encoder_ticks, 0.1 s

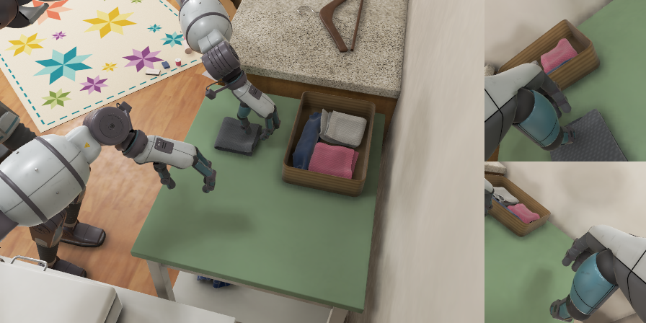R joints 99 61 -71 126 43 -70 60, 707 -197 177, 17 3 -98, 98 14 17, 70, tips 21 13 153, 30 103 155, 5 103 155. L joints 104 43 -86 101 47 -68 63, 807 125 54, -3 0 -100, -100 4 3, 27, tips 21 -34 153, 30 -82 155, 6 -82 154. Torso joints 409. Camera 1004 -855 1079, -16 63 -76, 97 23 -1
3173,2744,1244,3480,2542,1254,2728,70,21,13,153,30,103,155,5,103,155,3237,2532,1072,3203,2582,1270,2769,27,21,-34,153,30,-82,155,6,-82,154,409

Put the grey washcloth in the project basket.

3173,2744,1244,3480,2541,1253,2729,70,21,13,153,30,103,155,5,103,155,3240,2544,1076,3228,2548,1275,2791,33,21,-32,153,30,-84,155,6,-83,155,409
